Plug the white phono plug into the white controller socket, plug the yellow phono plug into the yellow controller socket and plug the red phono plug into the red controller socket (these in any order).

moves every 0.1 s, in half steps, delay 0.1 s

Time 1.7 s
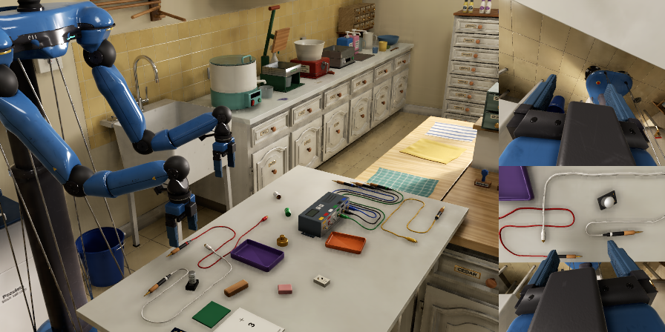C524 R440702569500600500457500410094e362657582 L465702690500600500458500409094e389667688

hold
B501502498
B503508492
B506516483
R503500503 L503502503 B509524474
B513532467
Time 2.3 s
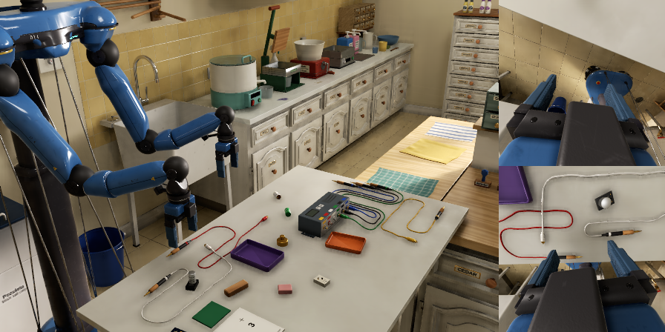C524 R440701568500600500454500411094e363657583 L469701687500600500454500411094e392667689

B516539460
B519545454
B521549448
B523554442
B525557438
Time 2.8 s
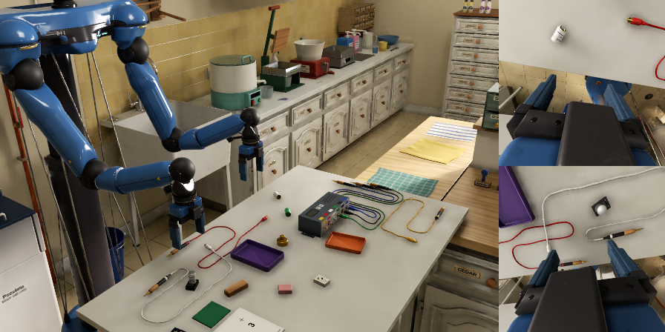C524 R445701565500600500439500421094e371657592 L495702678500600500439500420094e417667692

B527561435
B528562433
B528563432
B527563433
B527562435
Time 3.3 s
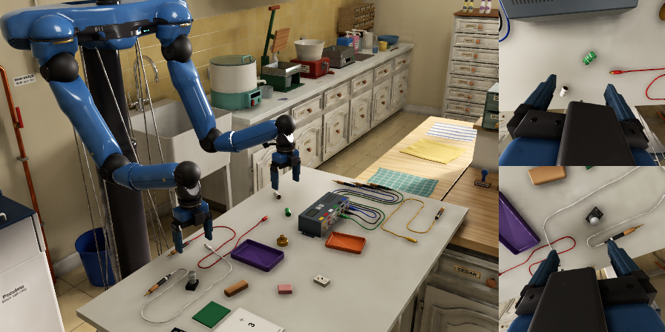C524 R450701557500600500420500441094e388657605 L529702652500600500420500440094e461667686

B526559437
B525556440
B522552444
B520547449
B517541456
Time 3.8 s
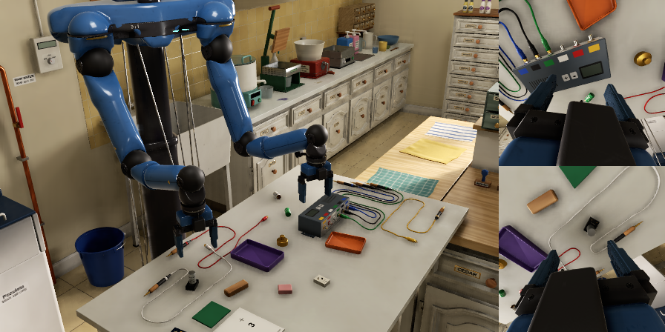C524 R453702550500600500408500460094e402657610 L551702625500600500408500460094e492667673

B514535463
B511529470
B508521478
B505513486
hold
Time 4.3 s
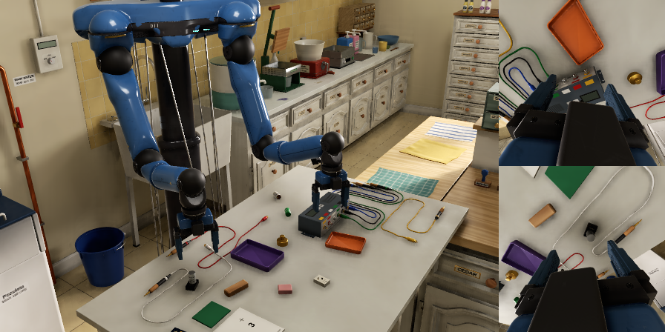C524 R454702547500600500405500469094e409657612 L558702611500600500405500469094e504667666

hold
hold
hold
hold
hold
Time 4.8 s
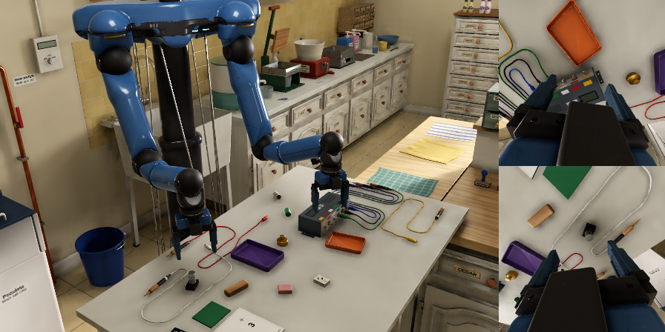C524 R453701547500600500405500470094e409657612 L558701610500600500405500470094e505667665

hold
hold
hold
hold
R471496504500502500500 L524496497500482500460
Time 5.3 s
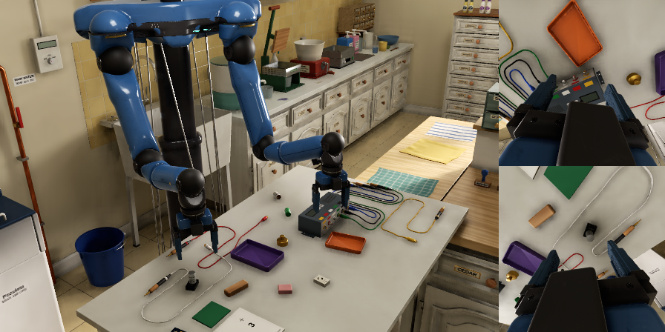C524 R453702547500600500405500470094e409657612 L558702610500600500405500470094e505667665

R440494509498506499500 L551494493500462500460
R414492511495516496500 L556494493500440500460
R400490513491524495500 L551494493500422500500
R390490512490530497500 L548492493500414500460
R386488514490532497500 L546490495501410498460
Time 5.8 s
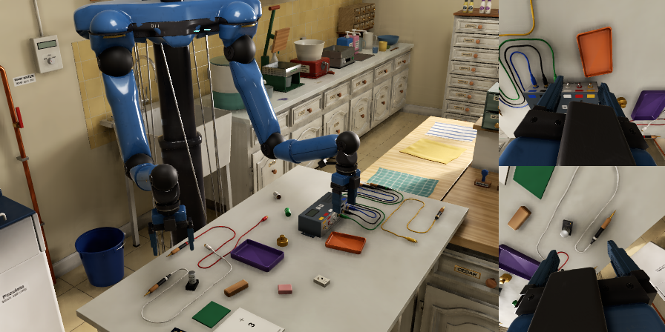C524 R430699549503600494401502487094e396665622 L572700608499600500439500421054e515662659

R385488515490534497500 L546492495501408498500
R386490514490534497500 L546494492500408500500
R385490512491534498500 L548494493498408499500
R385488512493536499500 L548494493497408497500
R383488514494536500500 L548494493497408497500
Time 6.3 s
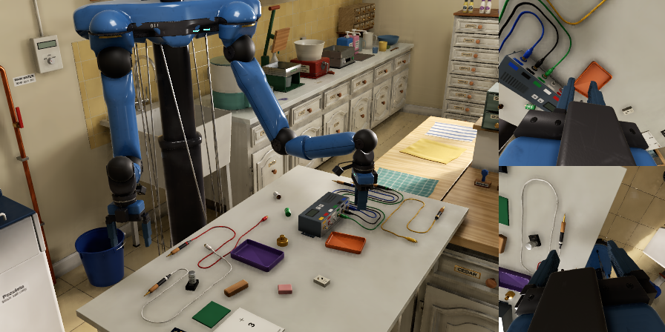C524 R401696553503599484401506515094e386670633 L584699607500600500514500401028e522658656

R382488515494534500500 L548494493497408497500
R383490514494534500500 L546494492496408499500
R385490512496534502500 L546494492496408499500
R389490513497530503500 L549492492496408499500
R397490513499522504500 L549492492496408499500
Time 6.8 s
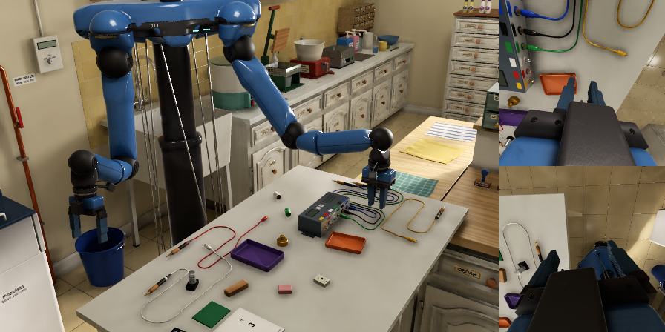C524 R369693557498598479411508546094e380671640 L597697605502600498586497448028e531651653

R418492510499514504500 L548494493494408500500
R442494506 L548494493493408499500
R469496503500502503500 L548494493493408499500
L548494493493410502500
R500500500 L552492491492414501500
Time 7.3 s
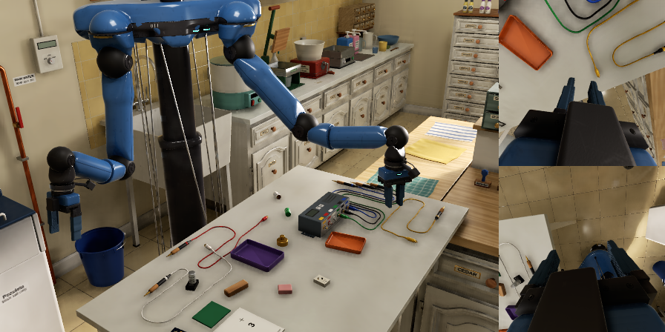C524 R353691559494598479416507553094e377671639 L610696602504600495594498533028e540643650

L555492491490424497500
L555492491488448492500
L549492492489474491500
L531494495494490492500
hold
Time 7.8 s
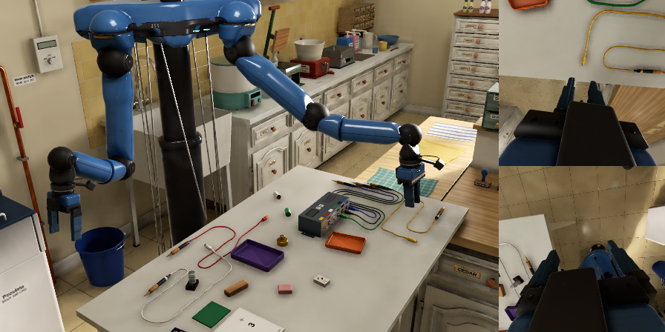C524 R353691559494598479416506553094e377671639 L624694600512599489566500575028e548633648

L500500500498500499500
hold
hold
R500508500e502508501 L500508500e500508500
R500522500e502524501 L500522500e500524500
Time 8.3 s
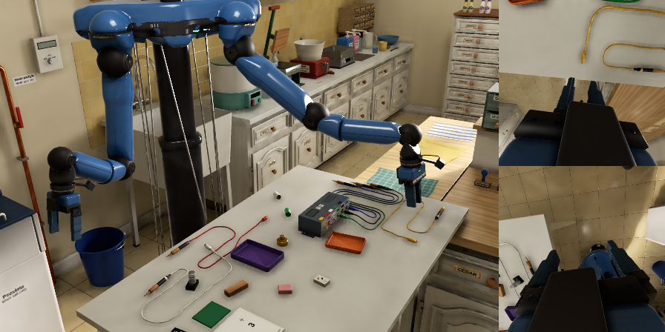C524 R353692559494598479416506553094e377671639 L625695600513598488566500575028e549633648

R500538500e500538503 L500536500e500538500
R500548500e502544504 L500548500e500542500
R500552500e502542507 L500552500e500540500
R500546500e502540504 L500544500e500538500
R499538502e502540501 L500536500e500538500
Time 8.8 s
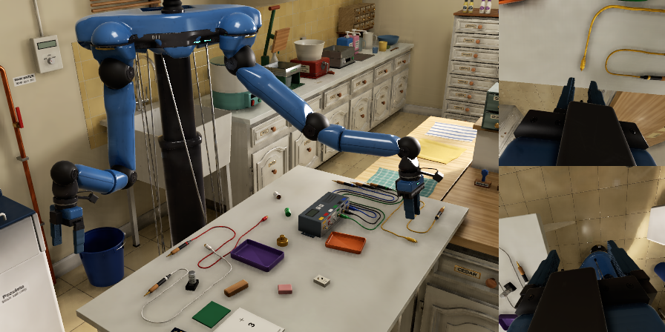C524 R353704559494598479416506553094e377680640 L625706600513598488566500575028e549642648

R499536502e500540500 L499536502e500540500
R500536500e500540500 L500536500e500540500
R500536500e500540500 L500538500e500540500
R500534500e498540499 L500534500e500540500
R500524500e498538496 L500524500e500540500
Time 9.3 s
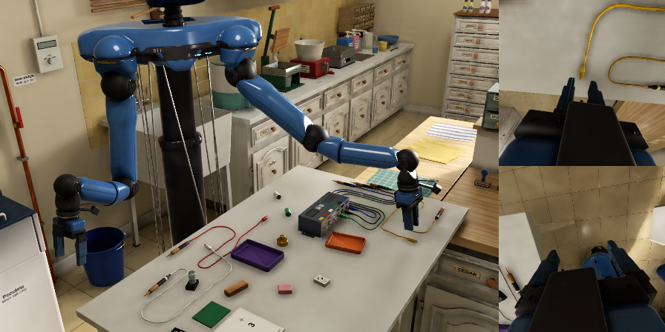C524 R353715559494598479416506553094e377693640 L625718600513598488566500575028e549655648

R500510500 L500510500
hold
hold
hold
hold
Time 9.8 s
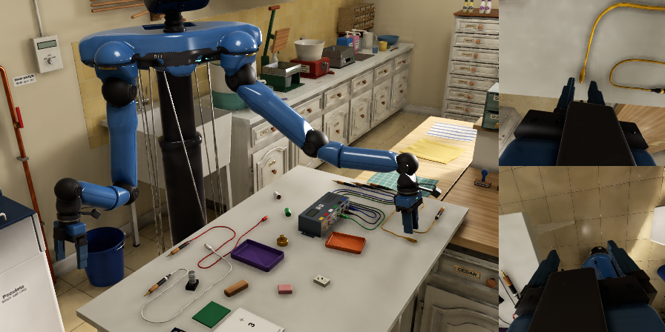C524 R353716559494598479416506553094e377696639 L625719600513598488566500575028e548658648

L500510500502500501500
L499520502503500503500
L499526502502500504500
L499530502502500504500
L502526501500500500500
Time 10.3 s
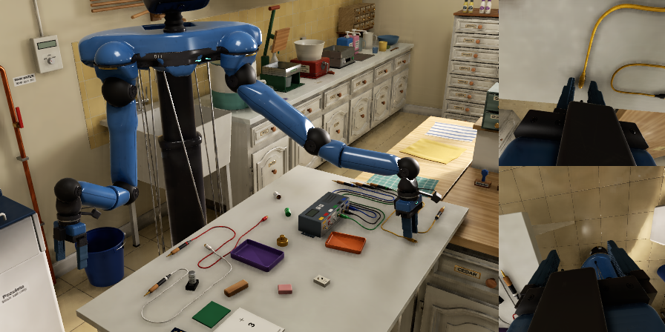C524 R353716559494598479416506553094e377696639 L624725600510599490566501575028e551654647

L503522500
L500516500498500496500
L501508498
hold
L500500500498500499500
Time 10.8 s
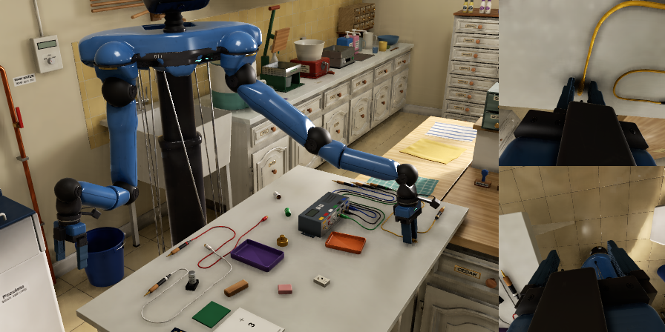C524 R353716559494598479416506553094e377696639 L625728600513599489566500575028e550654647

hold
hold
L502498501500500500472
hold
L500500500
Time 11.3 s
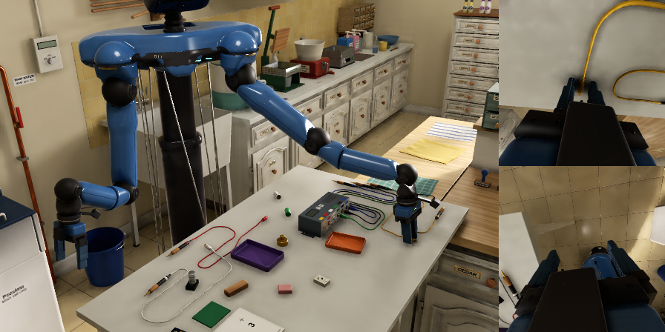C524 R353716559494598479416506553094e377696639 L625728600513599489566500575028e550655647

hold
hold
hold
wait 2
R500496500 L500496500
R500486500e502486501 L500486500e500486500
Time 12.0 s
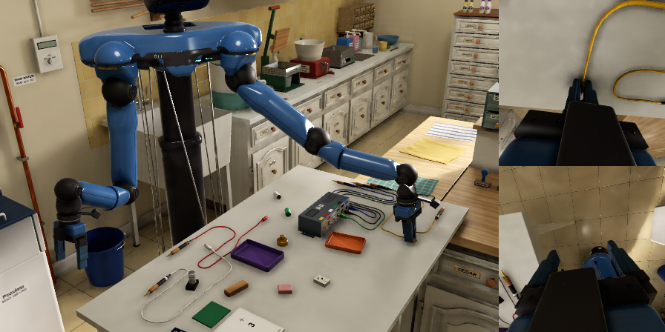C524 R353716559494598479416506553094e377696639 L625728600513599489566500575010e550655647

R500472500e500470503 L500470500e500470500
R500458500e500460500 L500456500e500460500
R499450502e500458497 L499448502e497464500
R499450502e500458497 L499450502e497464500
R498454499e498460499 L500456500e500460500
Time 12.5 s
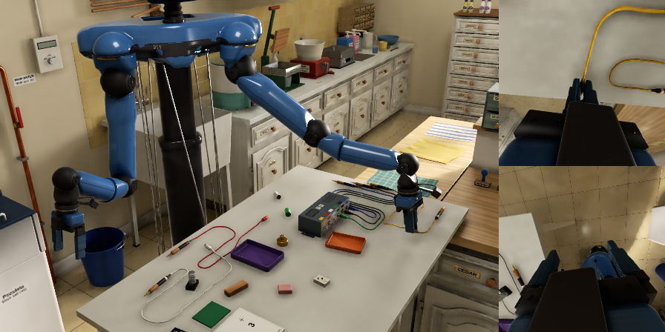C524 R353706559494598479416506553094e377688639 L625718600513598489566500575010e550648647

R500458500e500460500 L500460500e500460500
R500460500e500460503 L500460500e500460500
R500460500e500460503 L500460500e500460500
R500460500e502460501 L500460500e500460500
R500462500e500460503 L500462500e500460500
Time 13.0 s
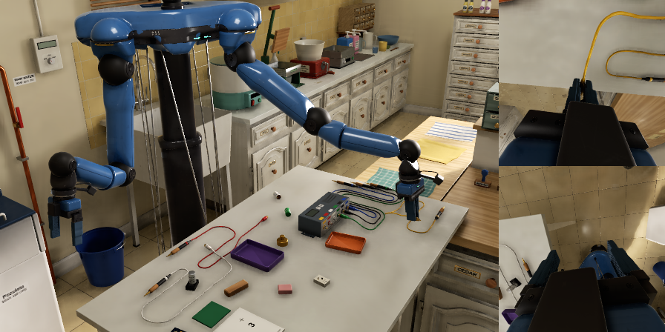C524 R353694559494598479416506553094e377677638 L625707600513598489566500575010e550637647

R500462500e500460503 L500460500e500460500
R500466500e500460506 L500466500e500458500
R500478500e502466507 L499478502e501462498
hold
hold
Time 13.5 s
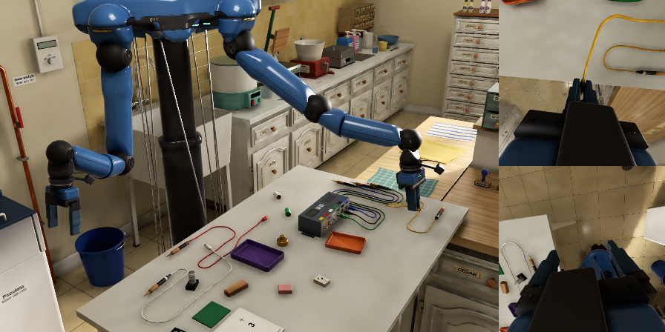C524 R353686559494598479416506553094e377666639 L625698600513599489566500575010e550625647

hold
hold
hold
L475502502506514505500
L451506503511530512500
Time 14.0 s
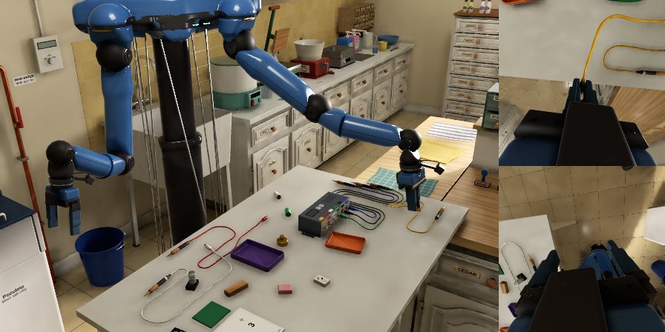C524 R353686559494598479416506553094e377666639 L623699600511599490569500572010e549626647

L445508503514546512500
L451506503514558512500
L453506502511566512500
L455506504509570511500
L455506504506572508500
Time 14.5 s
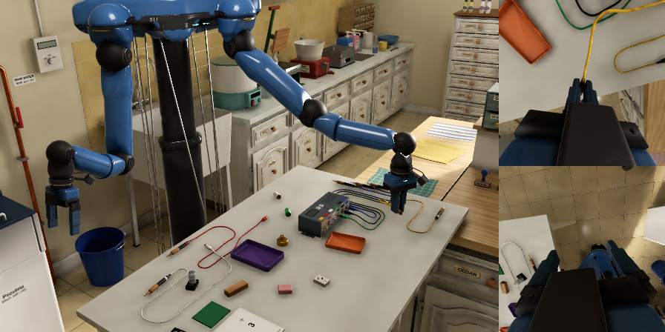C524 R353686559494598479416506553094e377666639 L609701601498600499597503524010e545630646

L456504502502572507500
L455504504500572506500
L456504502499572504500
L456506502499570504500
L456506499498570506500
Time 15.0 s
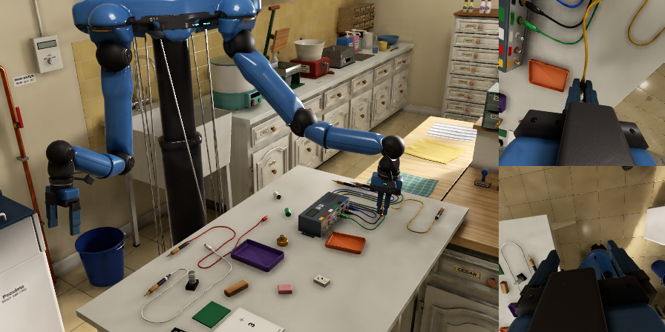C524 R353686559494598479416506553094e377666639 L597702601494600503590507457010e536639648

L457506501498572506500
L456506502498572506500
L456508502498572506500
L456506502496574507500
L456506502496574507500
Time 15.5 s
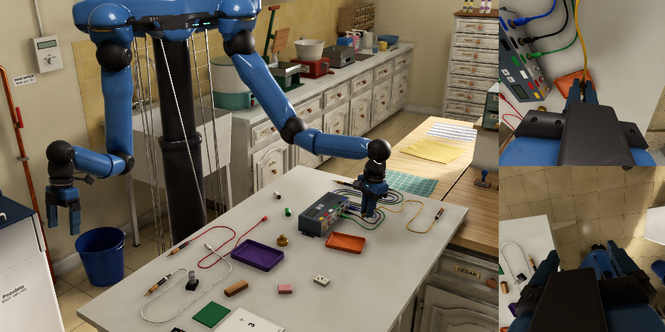C524 R353686559494598479416506553094e377666639 L585704602491599505541509409010e529646650

L456510502496572507500
L458512504496570507500
L459514502495570509500
L461520503495572509500
L462526505495570509500
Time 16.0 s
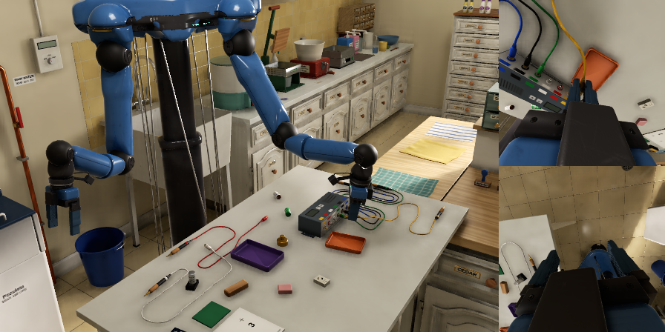C524 R353686559494598479416506553094e377666639 L573708602488599508473505404010e521652652

L461540509495560509500
L463552510496546507500
L471554509497526503500
L484546507
L493526505
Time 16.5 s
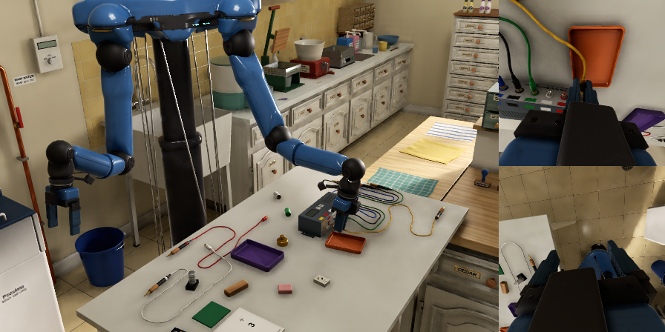C524 R353686559494598479416506553094e377666639 L565721605487599510441500419010e516655655

hold
hold
hold
L490498505
L484498510
L485500508
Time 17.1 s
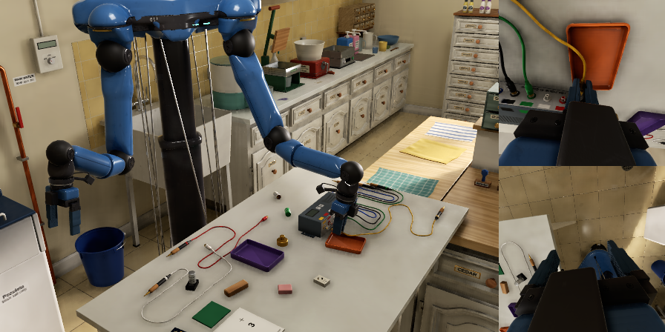C524 R353686559494598479416506553094e377666639 L564722605487599510441500419010e515656656

L490498505
L491500508
L491500508
hold
hold
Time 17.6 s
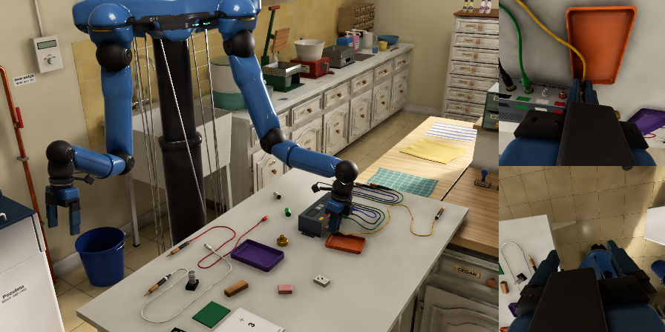C524 R353686559494598479416506553094e377666639 L561722607487599509441500419010e512658658

hold
L491498508502500501500
L484500513
L480500514502500504500
L479500516503500505500
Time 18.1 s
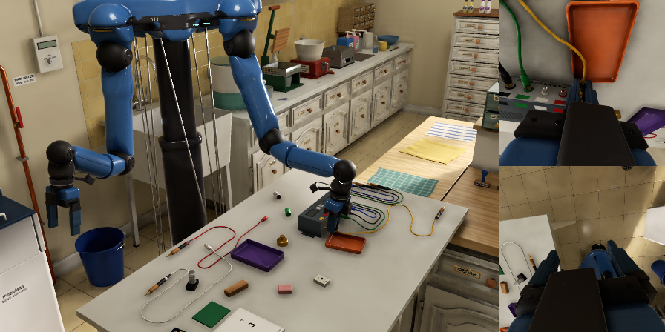C524 R353686558494598479416506553094e377666639 L560722608488599509441500419010e511659660

L479500516
hold
hold
L487500510
L492500506503500503500
L499498502502500501500
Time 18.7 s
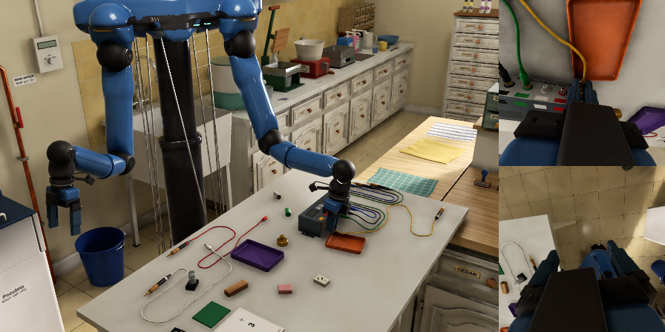C524 R354686558493598479416506553094e377666639 L559722609487599509441500419010e510659660

L503498500
L504498498
L504498498
hold
hold
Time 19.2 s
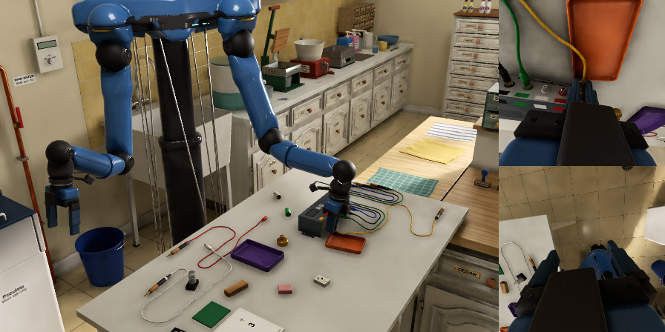C524 R353686559494598479416506553094e377666639 L559722609486599510441500419010e511659659

L501498498498500499517
L500498500
hold
hold
hold
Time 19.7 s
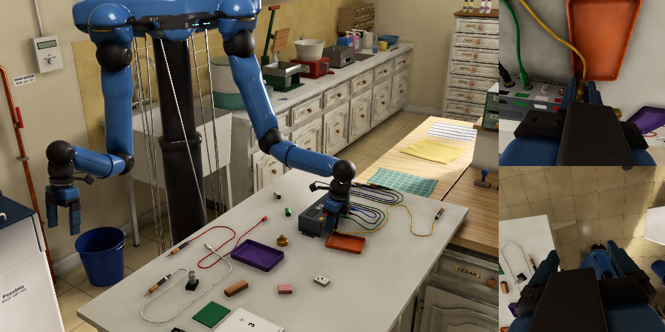C524 R353686559494598479416506553094e377666639 L559722609487599510441500419027e511659660

hold
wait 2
L497474500
L493446499
L467434496
L436438493500502500500
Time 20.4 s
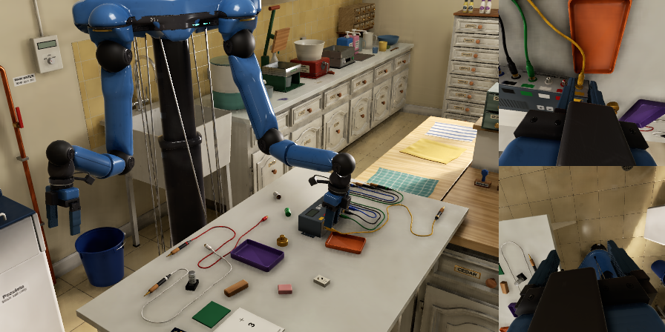C524 R353686559494598479416506553094e377666639 L558714608487599509441500419027e510659660

L410458489498506499500
L394480486497508497500
L389494485497508497500
L391500484497508497500
L391502484497508497500
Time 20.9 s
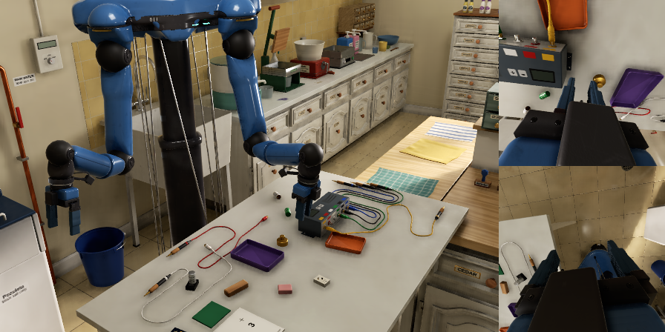C524 R353686559494598479416506553094e377666639 L529706604491599507436500423027e495664668

L389502485494508498500
L389502485494510498500
L389502485497510497500
L388500484497508497500
L388502484497508497500
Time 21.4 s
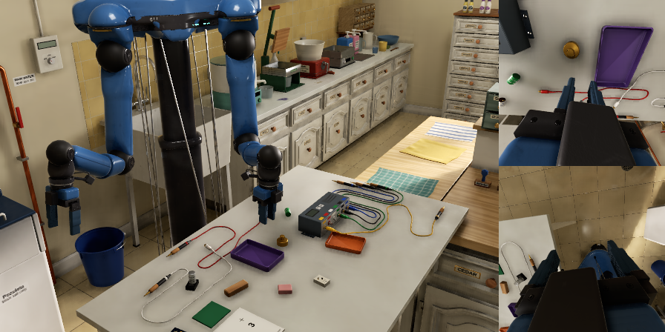C524 R353686559494598479416506553094e377666639 L502706600495600505430500428027e488666673

L388504484497510497500
L388506484497510497500
L391516484494508498500
L395528485494508498500
L407540486498506499500
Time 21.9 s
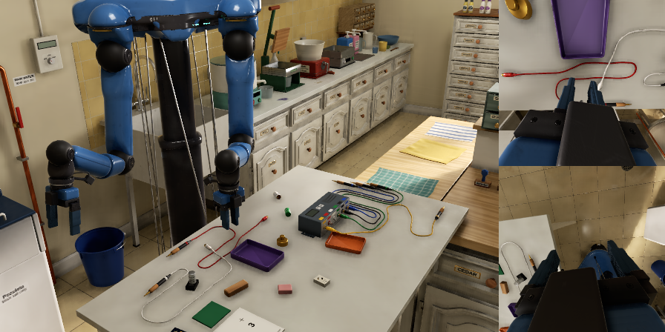C524 R353686559494598479416506553094e377666639 L469710595500600501424500435027e482666672

L422548489498504499500
L444546492
L463536495
L481522497
L494508500
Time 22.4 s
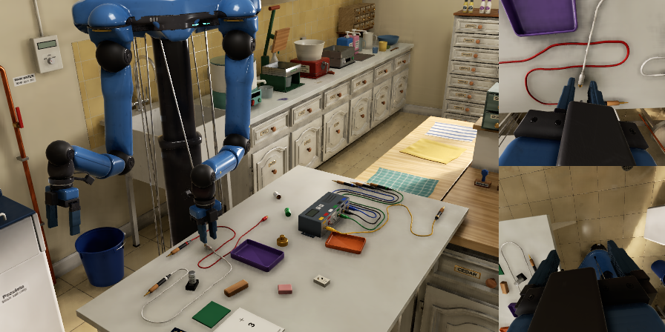C524 R353686559494598479416506553094e377666639 L455720593501600500423501436027e479665669

hold
hold
L500512500
L500524503499498502500
L500530503500496500500
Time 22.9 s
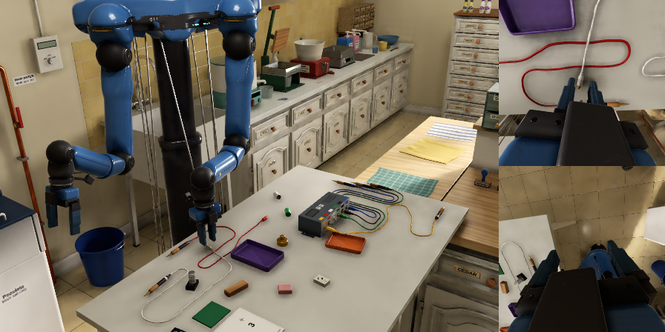C524 R353686559494598479416506553094e377666639 L455723594500600500423500436027e479665670

L500528503
L500522503
L500516503
L502508501
hold
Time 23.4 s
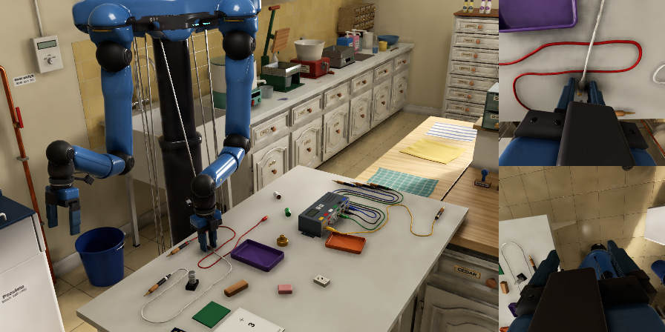C524 R353686559494598479416506553094e377666639 L455728594501600500424501435027e479665670

L500500500
hold
L500500500499500502472
hold
hold
hold
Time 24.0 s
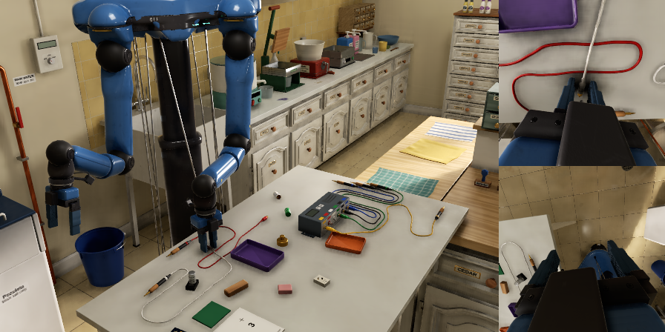C524 R353686559494598479416506553094e377666639 L455729594500600500424500435015e479666671

hold
hold
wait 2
L500474500
L498446499
L495426493500504500500
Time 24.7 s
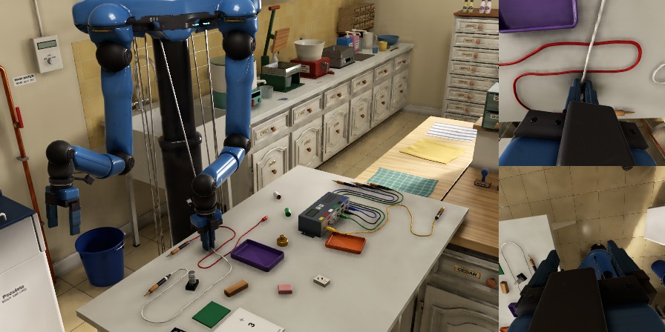C524 R353686559494598479416506553094e377666639 L455725594500600499424499435010e479666671

L490414487499508502500
L483404477490518502500
L479400469481528504500
L476398464473534504500
L474400460471540504500
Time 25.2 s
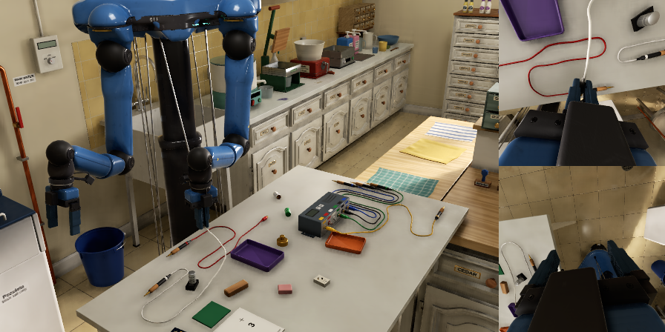C524 R353686559494598479416506553094e377666639 L451699588496599489414491449010e477665667

L472400458469542503500
L471398457467540501500
L471400457467540498500
L471400457470540495500
L471400457470538493500
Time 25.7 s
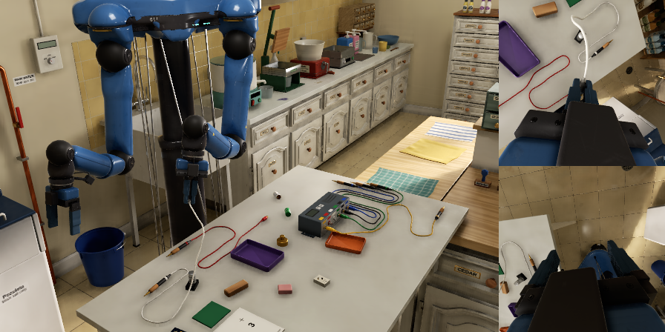C524 R353686559494598479416506553094e377666639 L444674578487593465403481486010e475663661

L469400456470538493500
L470402459471536491500
L471400460472534490500
L471400460472534487500
L471400460472534484500
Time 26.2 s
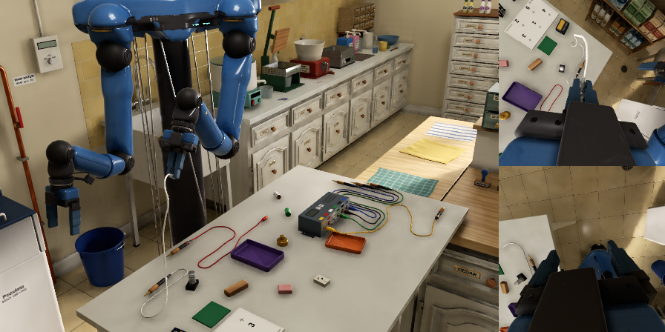C524 R353686559494598479416506553094e377666639 L436646566479582447404491525010e469657648

L472400458475532484500
L471400457476532482500
L471402457477532481500
L474402457478530479500
L477408457484526481500
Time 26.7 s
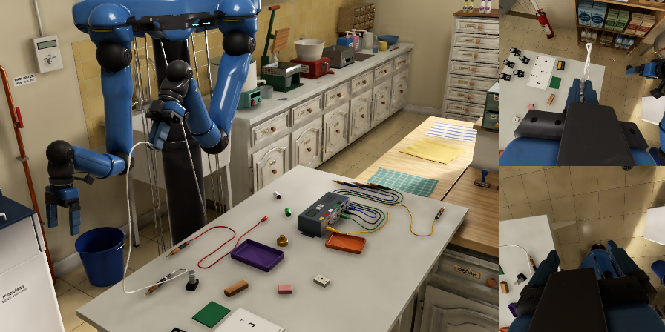C524 R353686559494598479416506553094e377666639 L427616553472571435419519556010e459641628

L478416458490520484500
L483430462492514488500
L487444468495508493500
L491460477
L494472482498500499500
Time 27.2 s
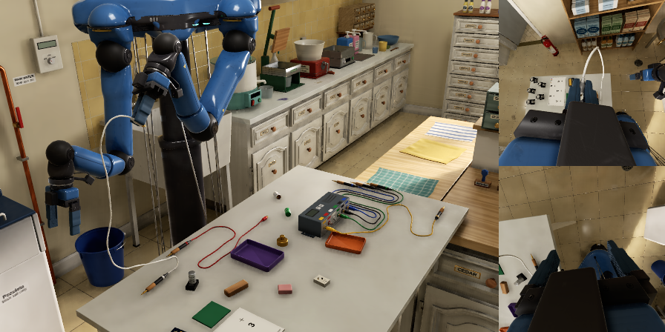C524 R353686559494598479416506553094e377666639 L422598543471570434431532565010e454627617

L498484490
hold
hold
hold
hold
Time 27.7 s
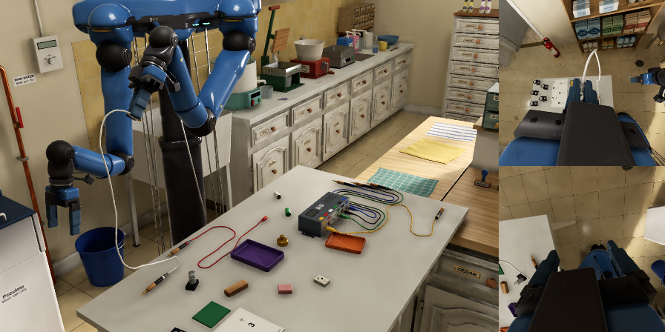C524 R353686559494598479416506553094e377666639 L422594541472570434431533564010e454623615

hold
hold
hold
hold
hold
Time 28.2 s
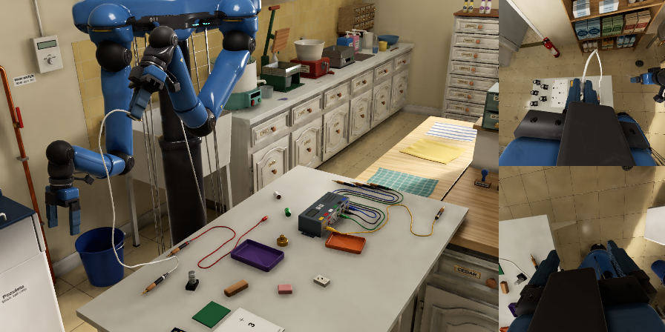C524 R353686559494598479416506553094e377666639 L422594541472570434431533564010e454623615

hold
hold
hold
hold
hold
